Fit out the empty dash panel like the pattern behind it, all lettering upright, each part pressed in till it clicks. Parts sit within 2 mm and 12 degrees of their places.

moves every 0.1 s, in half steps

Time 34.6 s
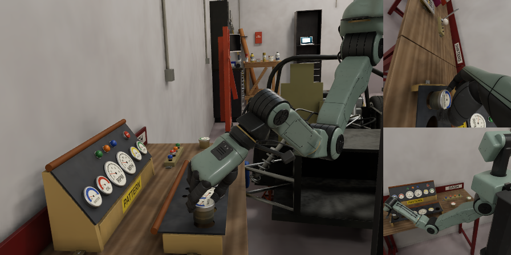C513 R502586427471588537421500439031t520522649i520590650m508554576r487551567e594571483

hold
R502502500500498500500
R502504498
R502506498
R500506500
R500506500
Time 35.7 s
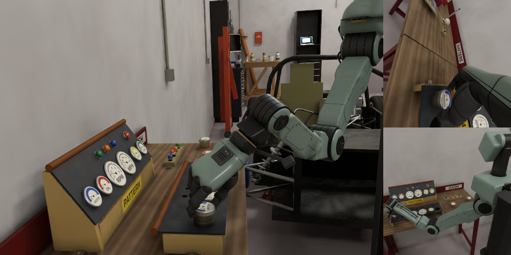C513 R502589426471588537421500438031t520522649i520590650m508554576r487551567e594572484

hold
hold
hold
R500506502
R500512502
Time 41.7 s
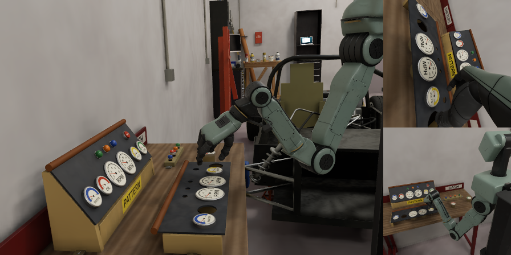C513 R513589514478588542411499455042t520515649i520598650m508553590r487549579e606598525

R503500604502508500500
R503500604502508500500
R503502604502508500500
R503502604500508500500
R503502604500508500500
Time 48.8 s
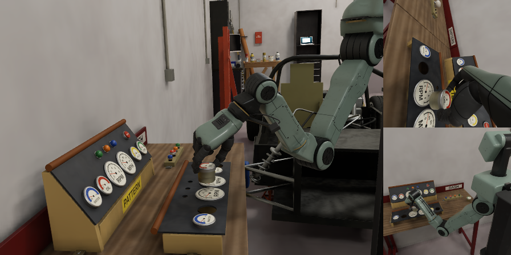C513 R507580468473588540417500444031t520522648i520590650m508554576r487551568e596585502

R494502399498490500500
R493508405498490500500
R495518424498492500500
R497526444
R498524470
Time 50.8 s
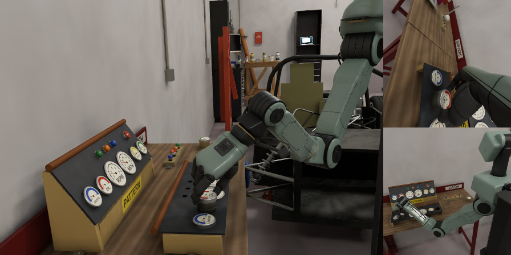C513 R505590443470588537422500437031t520522648i520590650m508554576r487551567e597581494

R500504500
hold
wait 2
R500504500
R500512500
R502518502
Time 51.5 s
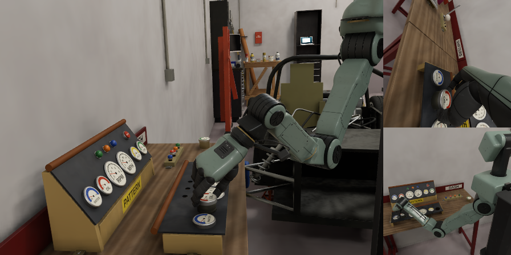C513 R505591443470588537422500437031t520522648i520590650m508554576r487551567e598582494

R502518502
R500516500
R500514500t502513498i501488498
Rt500504500i500496500
Rt500499500i500501500
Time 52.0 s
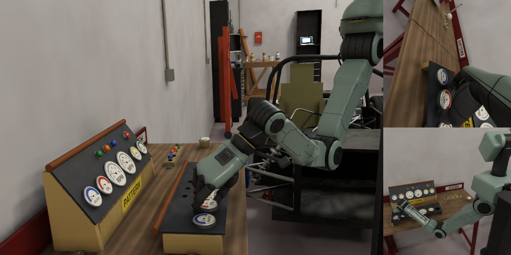C513 R505595443470588537423500437031t520522648i520591650m508554576r487551567e599584495

hold
Rt500499500
Rt500499500i500501500
Rt500497500i500502500
Rt500496500i500503500
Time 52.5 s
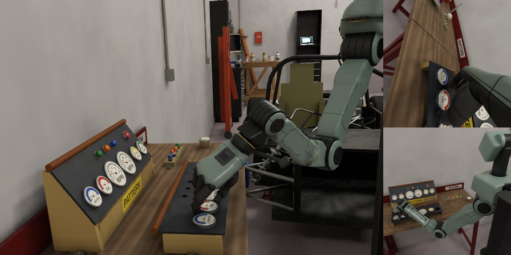C513 R505595443470588537423500437035t520519648i520593650m508554576r487551567e599584495

Ri500502500
hold
Rt501499500
R500494500t501500500
R500486500
R502480502m500499504r500498504
R507482505t499500500m500498508r500499506
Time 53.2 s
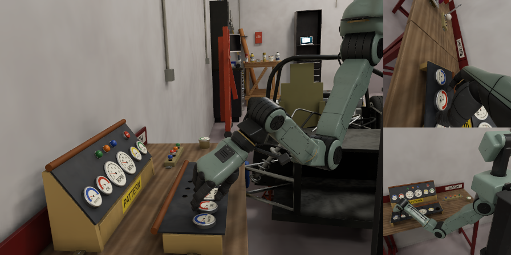C513 R505593443470588537422500437038t520517648i520595650m508554577r487551568e598583495

R517486513m500498509r500499507
R527492523m500500507r500499507
R531496524i500501500m500501506r500499506
R529502521r500499504
R517508513
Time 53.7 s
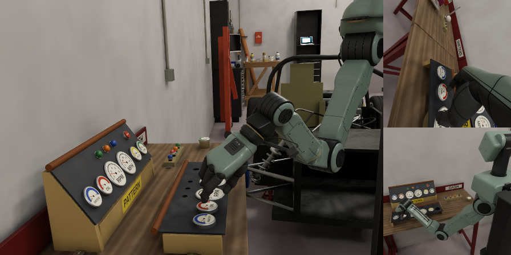C513 R511591448469588536423499437038t520517648i520595650m508552588r487549578e602587498

R507510507m500500501
R500512502r500500501
R500514500
R500520502
R500528502
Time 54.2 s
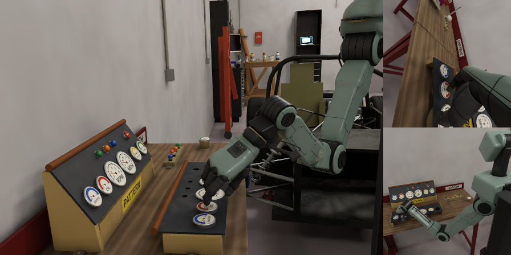C513 R513593449469588536423498437038t519517648i519595649m508553589r487549580e604589499

R498534502
R498538502
R498538502
R496538501i502501501
R496538501
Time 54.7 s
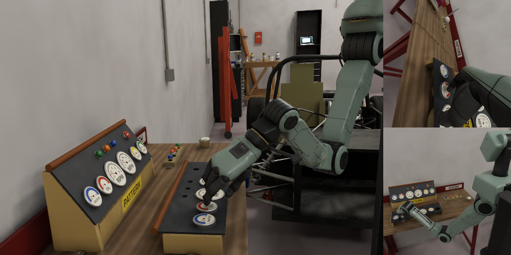C513 R513594449466588534423494437038t519517648i518595649m508553589r487549580e606590500

Ri502501502
R496534503
R496518503i503501502
R496500503
R495492505
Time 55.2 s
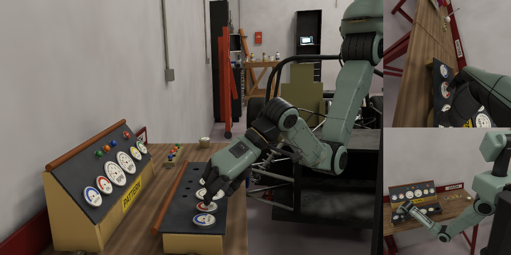C513 R513593449467588535423496437038t519517648i520596651m508553589r487549580e605589500

R496488511t500499500i502502500
R500484533t500498500i501504500
R501482553502498500500i499503499
R501488573500496500500t500498500i498501499
R500492592500496498500
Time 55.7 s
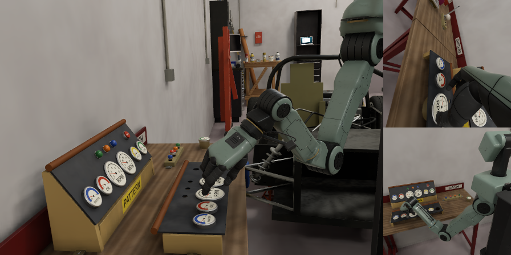C513 R513589460468588536424499435042t519515648i521599650m508553589r487549580e604591504

R500494602500496498500
R501496604502496500500
R501500606502496500500
R499500606500496500500
R499500606500496498500
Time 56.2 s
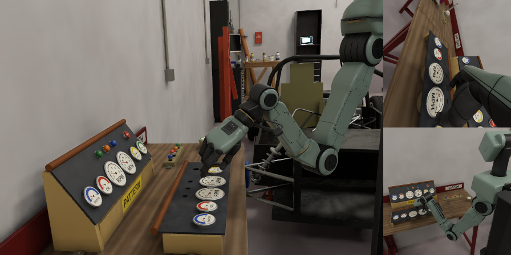C513 R513588489467588534427499432042t519514648i520598650m508553589r487549580e606597520

R501500606502496498500
R501500606502496500500
R501500606502496500500
R501500606502496498500
R499500604500496498500
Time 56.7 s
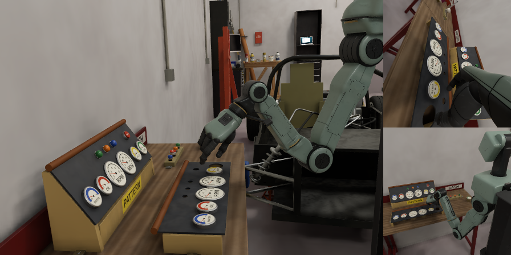C513 R513588515466588533430499429042t519514648i520598650m508553589r487549580e607600534

R499500604500496500500
R501500606502496500500
R501502606502496500500
R501502606500496500500
R499500606500496500500
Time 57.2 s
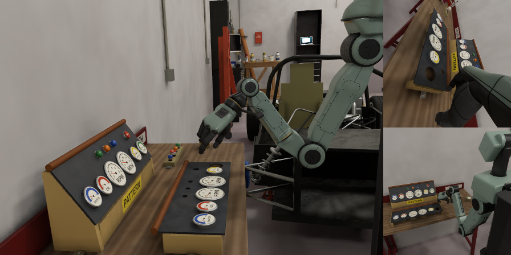C513 R513589547464588531434499425042t519514648i520598650m508553589r487549580e607600547

R499500606
R501500604502496498500
R501500604
R501500606500496500500
R501502606500496500500
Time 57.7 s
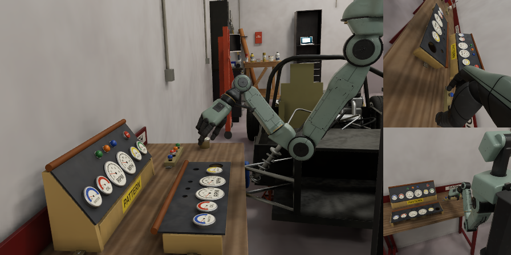C513 R513589576463588529437499422042t519514648i520598650m508553589r487549580e605597561

R501502606502496500500
R501502604502496500500
R501502604500496500500
R501502604500496500500
R500504602502496500500
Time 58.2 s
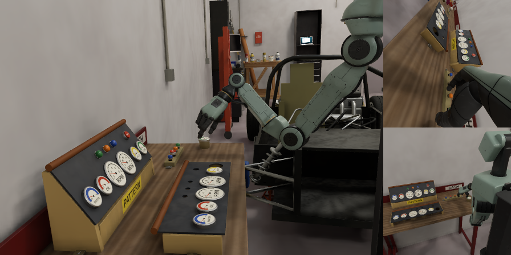C513 R513589605462588527441499420042t519514648i520598650m508553589r487549580e603590576

R501508596502496500500
R500512580
R500514559500498500500
R501514536
R502514518
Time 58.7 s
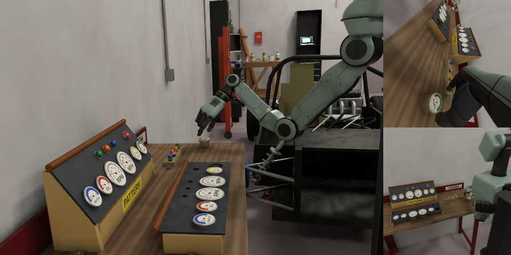C513 R514593625462589526443499418042t519514648i520598650m508553589r487549580e602585587

R499508504
hold
R500500498
hold
R500502500
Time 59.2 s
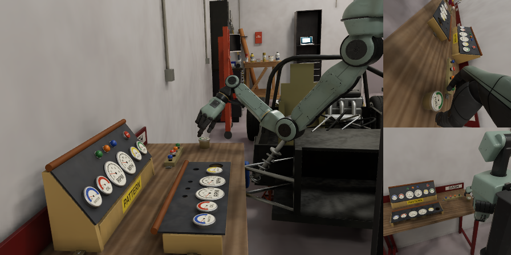C513 R513594625462589526443500418042t519514648i520598650m508553589r487549580e602585587

R500508500502500500500
R500516498
R498522498
R498526498
R500522500
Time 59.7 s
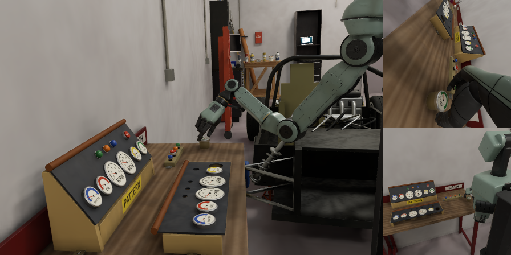C513 R513599625462588527443500418042t519514648i520598650m508553589r487549580e603586585

R500518500t500502500i500498500
R500512500t500506500i500495500
R500508500t500509500i500491500
R500504500t500511500i500490500
Rt500501500i500498500
